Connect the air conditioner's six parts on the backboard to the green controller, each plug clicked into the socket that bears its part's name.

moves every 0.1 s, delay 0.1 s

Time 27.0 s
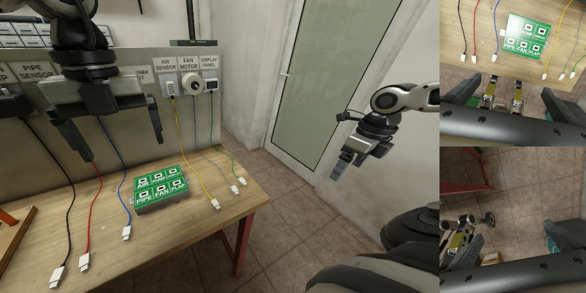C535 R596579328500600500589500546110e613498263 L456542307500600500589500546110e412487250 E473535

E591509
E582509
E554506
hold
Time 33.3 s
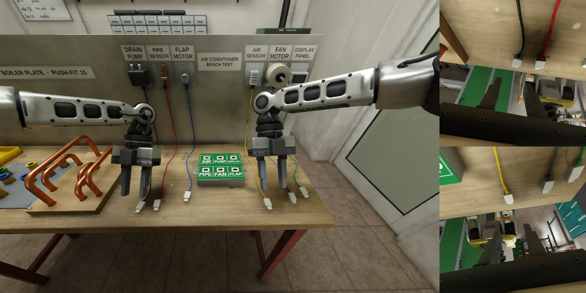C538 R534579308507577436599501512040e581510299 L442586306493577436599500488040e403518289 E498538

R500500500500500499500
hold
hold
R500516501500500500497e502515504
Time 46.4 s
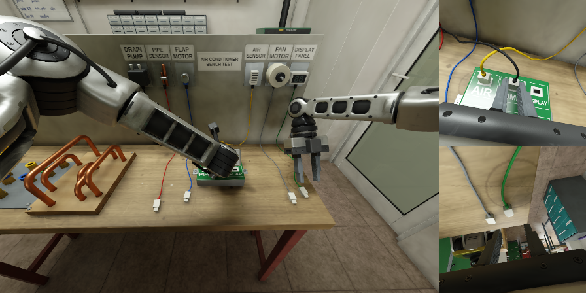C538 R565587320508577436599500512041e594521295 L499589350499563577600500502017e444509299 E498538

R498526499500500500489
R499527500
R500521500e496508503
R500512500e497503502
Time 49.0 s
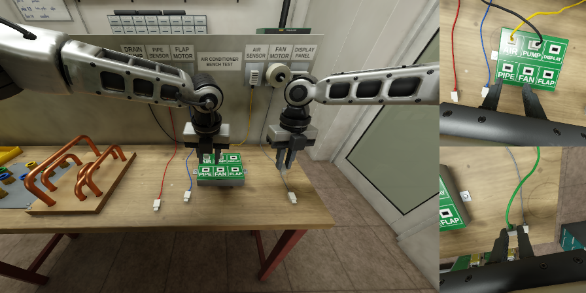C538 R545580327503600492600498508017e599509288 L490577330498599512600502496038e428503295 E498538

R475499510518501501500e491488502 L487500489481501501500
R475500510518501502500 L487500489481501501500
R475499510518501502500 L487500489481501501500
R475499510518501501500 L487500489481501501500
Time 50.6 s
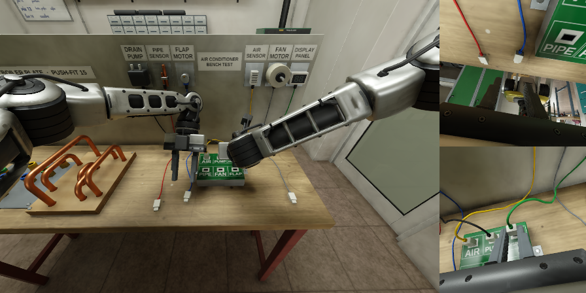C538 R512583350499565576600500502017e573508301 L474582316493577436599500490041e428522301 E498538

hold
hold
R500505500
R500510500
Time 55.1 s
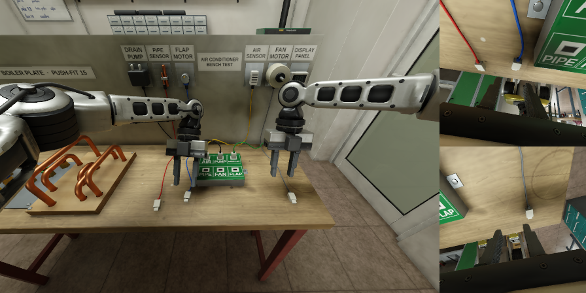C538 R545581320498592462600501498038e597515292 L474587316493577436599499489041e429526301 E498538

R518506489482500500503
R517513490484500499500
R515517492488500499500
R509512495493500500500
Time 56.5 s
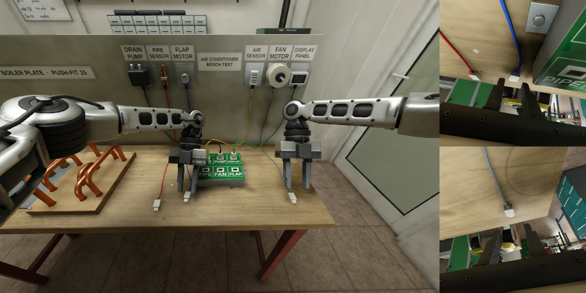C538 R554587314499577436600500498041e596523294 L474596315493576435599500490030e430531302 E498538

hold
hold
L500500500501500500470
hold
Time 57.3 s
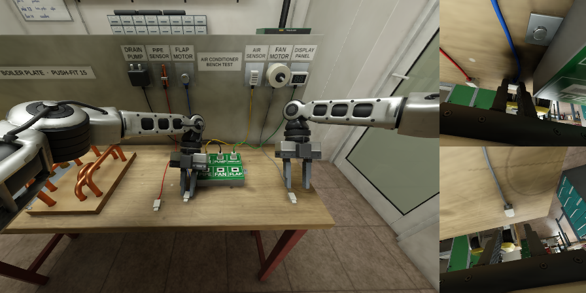C538 R554587314498577436600500498041e596523294 L474599315493576436599500490017e430532302 E498538

hold
L504487501504500500500
L507475501509500499500e493474498
L508473502514499499500
L508478502517499499500
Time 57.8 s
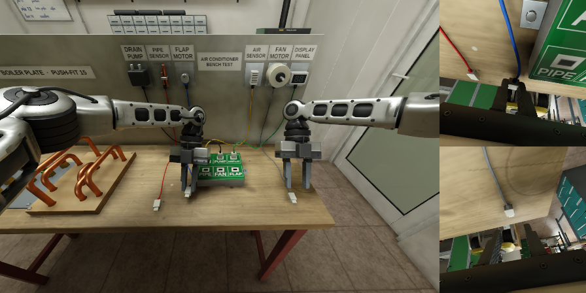C538 R554587314499577436600500498041e596523294 L476593316494581441599500490017e429527301 E498538

L511481503518499499500
L513483503519498499500
L516486504519498499500
L518489505519499499500
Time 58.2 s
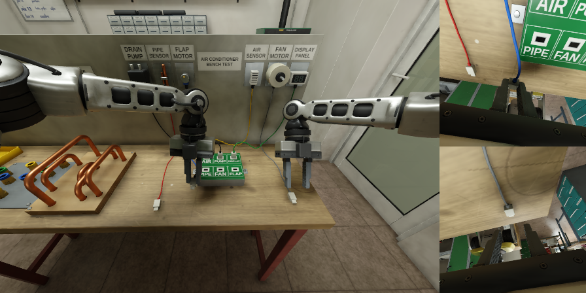C538 R554587314498577436600500498041e596523294 L481583317496595469600502493017e424515298 E498538

L519492505519499499500
L520494505519499499500
L521497505519499499500e512481496
L521498506519499499500
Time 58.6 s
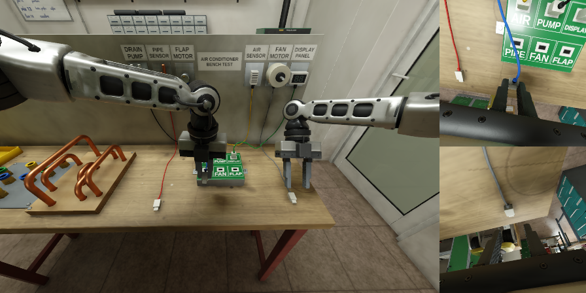C538 R554587314499577436600500498041e596523294 L489580319497600493600503495017e426507296 E498538

L521499506519499499500
L521499505519499499500
L521499505519499499500
L521499506519499499500
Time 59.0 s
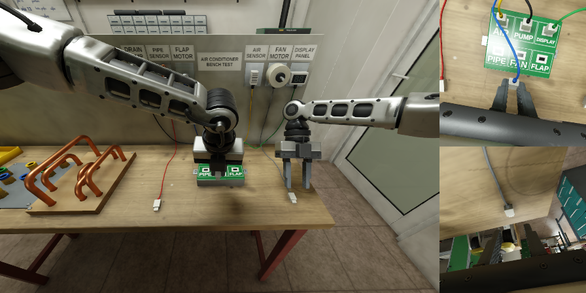C538 R554587314499577436600500498041e596523294 L498580321498597522600503497017e434500295 E498538

L521499507519499499500
L520500507519499499500
L519501510519498498500
L516502513519498498500
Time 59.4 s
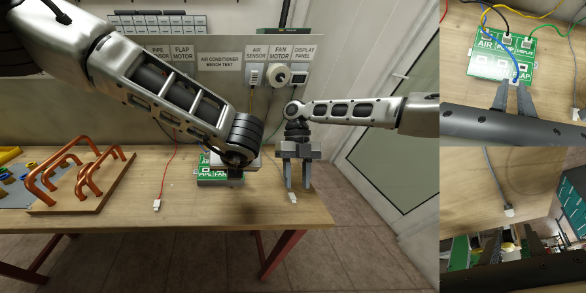C538 R554587314499577436600500498041e596523294 L507580324499587549600502499017e446495293 E498538

L511503517519499499500
L506505520518499499500e521510502
L503509519513499499500e510518508
L500511515507500500500e503520509
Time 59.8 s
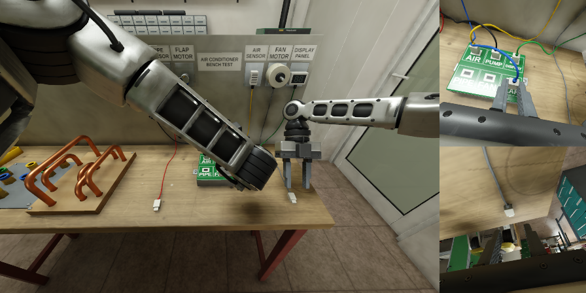C538 R554587314499577436600500498041e596523294 L512582333499568573600500502017e457497293 E498538

L499507509503500500500e501510504
L500502503
hold
hold
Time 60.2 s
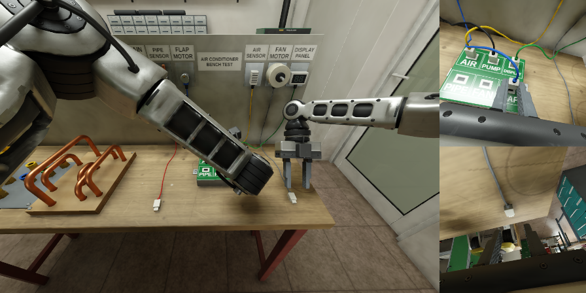C538 R554587314499577436600500498041e596523294 L512584336499565576600499502017e458502295 E498538

L499504500e499506503
L499508500501500501500e498511505
L499509500e497513506
L500509500499500500500e497512505
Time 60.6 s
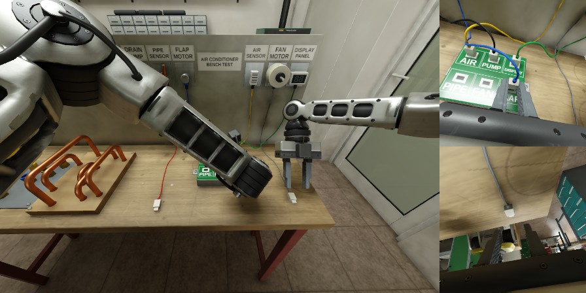C538 R554587314498577436600500498041e596523294 L512586336499564577600500502017e457505296 E498538

L500511501e498510504
L500514501498500500500
L499517502496500500500
L499517503495500500500
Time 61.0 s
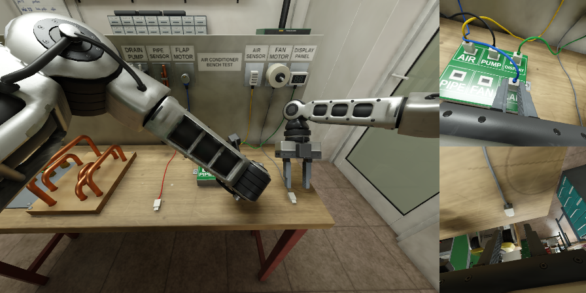C538 R555587315499577436600500498041e596523295 L512589336499564577600500502017e457509298 E498538

L499519503
hold
L499513502496501500500
L499506500498501500500
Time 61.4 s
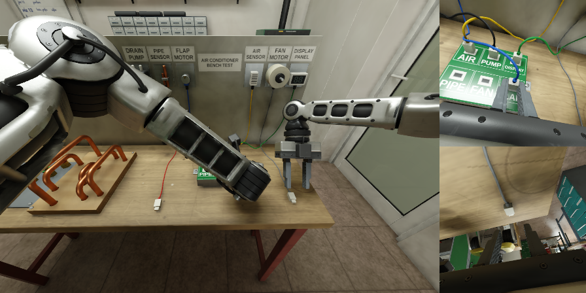C538 R555587315499577436600500498041e596523295 L512589337499564577600500502017e457509299 E498538

L499502500499500500500
L500499499500500500500
L500498499
hold
hold
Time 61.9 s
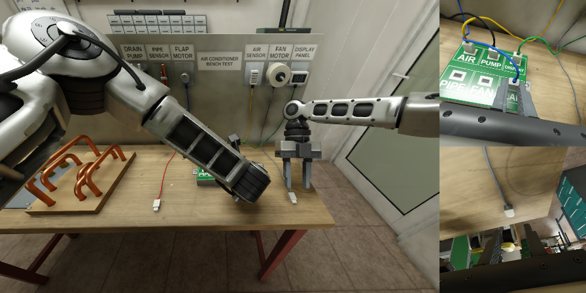C538 R554587314498577436600500498041e596523294 L512589336499564577600500501017e457508298 E498538

R500513500500500500494 L500498499500500500515
R499526500500500499489
R500527500
R500521500e496507503
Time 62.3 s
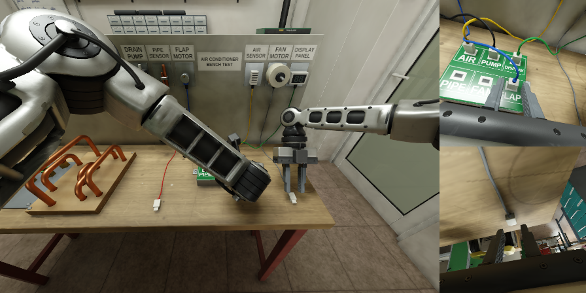C538 R554594314499577436600499498030e595526295 L512588336499564577600500501032e457508298 E498538

R500512500
hold
hold
R500500500500500500470
hold
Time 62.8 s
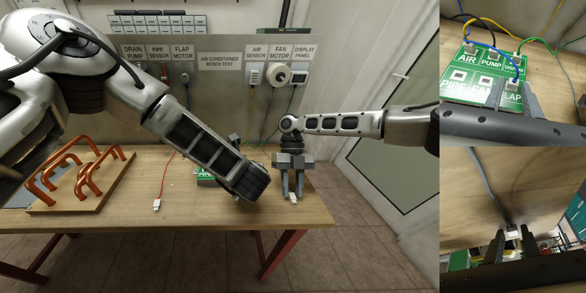C538 R554598314499577436600499498030e594528296 L512588335499564577600500501032e457508298 E498538

hold
hold
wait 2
R495487501503500500500 L500491489499500500500
R490475502507500500500 L500481478497500500500
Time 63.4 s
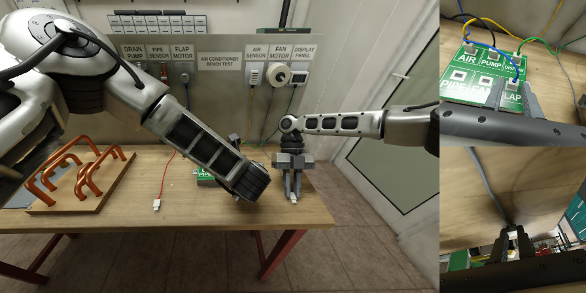C538 R554598314499577436600499498017e594528296 L512588336499564577600500501032e457508298 E498538

R488473502512500500500 L498478475492499500500
R487477502516500501500 L494482478486499499503
R485480503517500501500 L488488483482499499500
R482482504517500500500e504479492 L481493487482499499500
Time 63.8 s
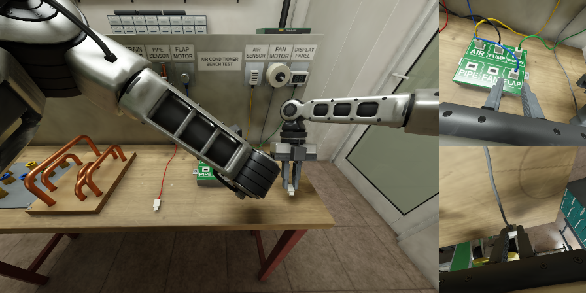C538 R549588315499587450600500498017e598520293 L511580326499573568600499502034e451501296 E498538

R479486505517500500500 L477498490482499499500
R477489505518500500500 L475500492482499499500
R476493505518500500500 L475502494482498499500
R475496505518500500500 L475502494482498499500
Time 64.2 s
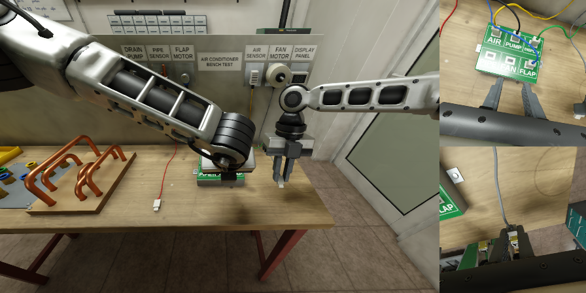C538 R542582317499596471600501498017e598513290 L503578321499587549600499504035e436500295 E498538

R474499505518500500500 L475502494482499499500
R474499505517499500500 L475501494483499499500
R475499505517499500500 L475502494483499499500
R475499505518500500500e482485505 L475502494482499499503
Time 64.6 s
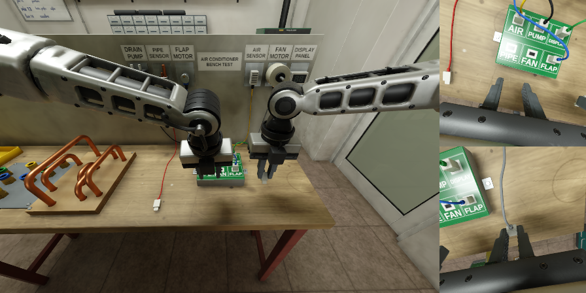C538 R529580319499600502600501499017e594508291 L491579318501598521600498506035e423504294 E498538

R475500505518500500500e479485506 L475502494482499499500
R474499506518500500500 L475501494483499499500
R475499505517500500500 L475501494483499499500
R475499505518500500500 L475501494482499499500
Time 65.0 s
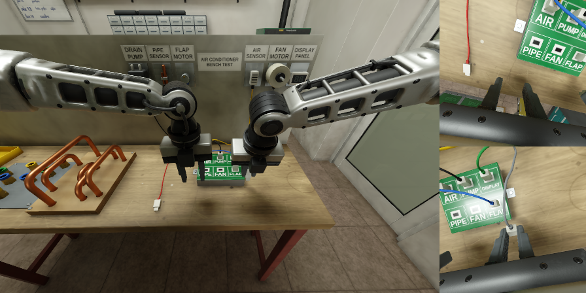C538 R520580321500597525600501499017e585503294 L481580316502600497600498508038e413510292 E498538

R475500506518499500500 L475502494482499499500
R475500507518499500500 L475502494482499499500e490510497
R476501509518500500500 L475502494483499499500e491509497
R479501513518500500500 L475503494483499499500e492511498
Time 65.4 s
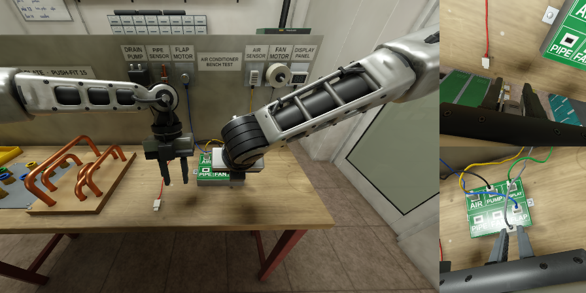C538 R507580324499585553600500501017e572501298 L469580313505594467599498510038e407515291 E498538

R485503519517500500500 L475504494482499499500
R491506522515500500500 L476507494483499499503
R496509520511500501500e487509505 L479513495486499500500
R499511514 L482516495490499500500
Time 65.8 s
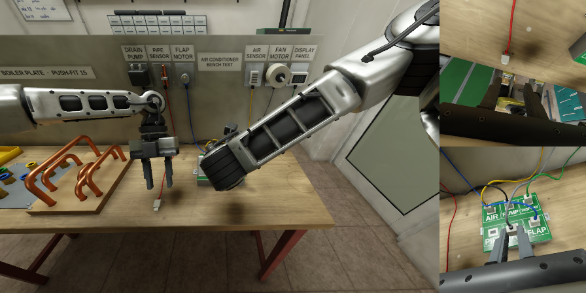C538 R500582332499569573600500501017e559504301 L458582310508582444599499512041e404521291 E498538

R501507507502500500500 L490511497494500500500
R501503502
hold
L500500500
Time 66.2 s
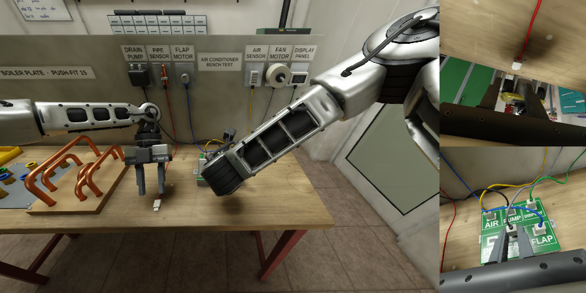C538 R500585336499565576600501501017e558506302 L453587309508576436599500513041e404525291 E498538

hold
R500500500500499499500
R500503499
R499507499500498499500
R499509500
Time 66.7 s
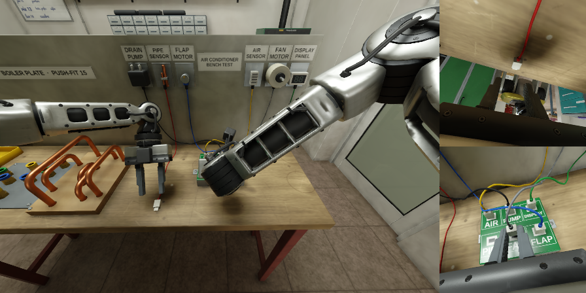C538 R500585336499565576600500502017e557506303 L453587309508576436599500513041e403525291 E498538

R500509501499500500500
R500511501498500500500
R500516501497500500500
R500519502496500500500
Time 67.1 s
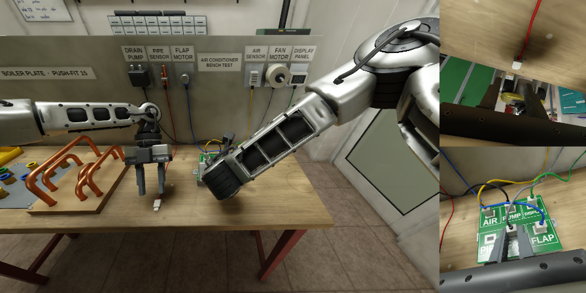C538 R500588336498564577600499503017e557508304 L453587309508577436599500513041e403525291 E498538

R500522503494500500500e500509503
R500519503e500507502
R500518503e500506502
R500511502497499500500e501504501
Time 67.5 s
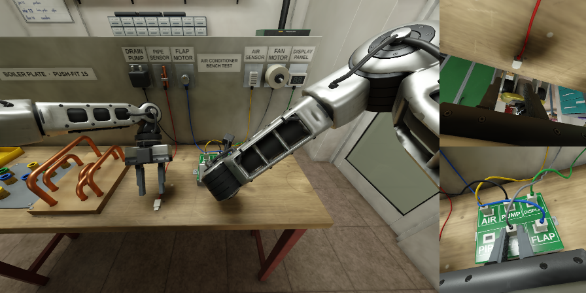C538 R499589337499565576600500502017e556510305 L453587309508577436599500513041e403526292 E498538

R500504500499499500500e499499499
R500500500e500498499
R500498499500500500500
hold
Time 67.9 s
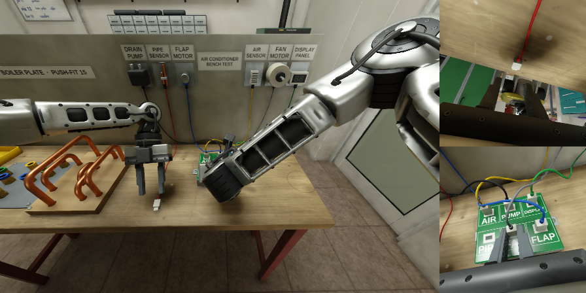C538 R500589335498565576600500502017e556508303 L453587309508576436599500513041e404525291 E498538

hold
R500498499500500500515 L501515499501499500494
L502528498501499500489
R500498499 L500529498
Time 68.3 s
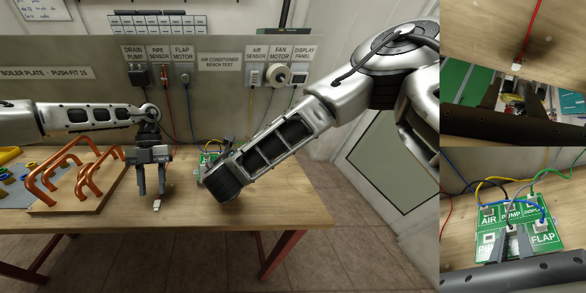C538 R500589335498564576600500502025e556509303 L453589309509577437599500514041e403526291 E498538

L500522499
L500512500
hold
hold
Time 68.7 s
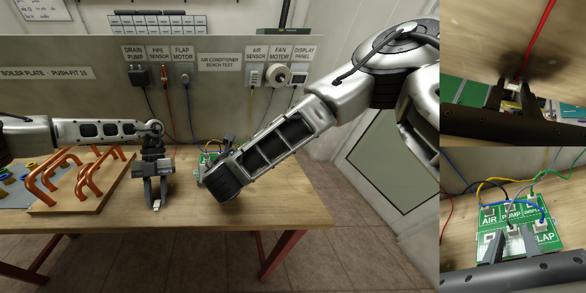C538 R500588335498564576600500502032e556508303 L453599308509577437599500514030e404531292 E498538

L500500500500500500470
hold
hold
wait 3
R500490489 L503487502504500500500e498487498
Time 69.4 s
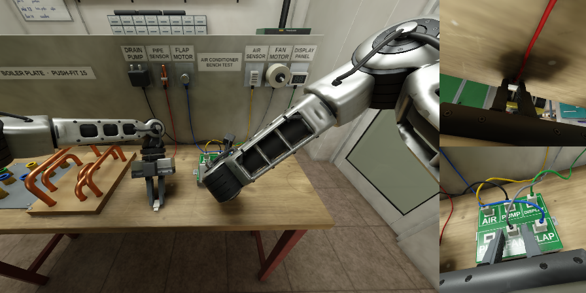C538 R500588335498564576600500502032e556508303 L453599308509577437599500514017e404531292 E498538

R502480477497500499503 L506475503509500501500
R507475472491500499500 L508473503514501501500
R514477474485500500500e528476487 L508478503517501501500
R525485480482500500500 L510482505518501501500
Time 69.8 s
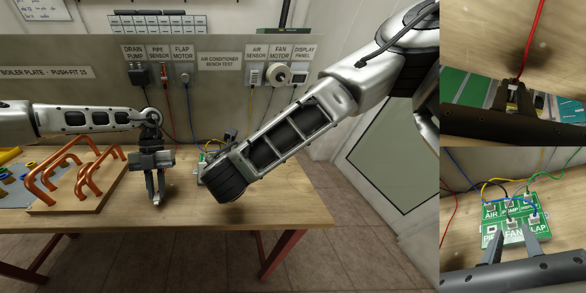C538 R500582329499567574600499502035e560502301 L455591309508583444599500514017e402524290 E498538

R533491486481500499500 L512484506519501501500
R538495491481500500500 L514486507519501502500
R539496492481500500503 L516488508519501501500
R539496493481500499500 L518492509518502501500
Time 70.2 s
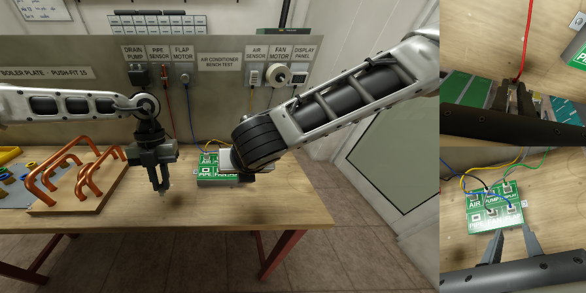C538 R514576321499586551600500503035e580498294 L460583312505596473599498511017e400516286 E498538

R538495493481500499500 L518495509518502501500
R538496492481501499500e534506479 L519497509519501501500
R538496492482500499500 L519498509519501501500
R535496492486500499500 L519499509519501502500e514486504
